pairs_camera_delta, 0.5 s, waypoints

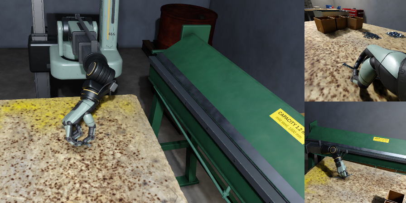R -208 133 1008, 17 98 8, -80 18 -57, 0, tips 18 37 106, 19 53 108, 7 44 63, -10 43 56. Camera 1544, 10 -86 -49

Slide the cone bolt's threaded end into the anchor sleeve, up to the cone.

position x=-2 y=+7 z=+6 rotation rx=+11.4 ry=-3.9 rz=+9.4 grip=+1 thumb thumb_x=+1 thumb_y=+4 thumb_z=-1 index index_x=+1 index_y=-3 index_z=-2 middle middle_x=+0 middle_y=+0 middle_z=+0 ring ring_x=+0 ring_y=-1 ring_z=+1
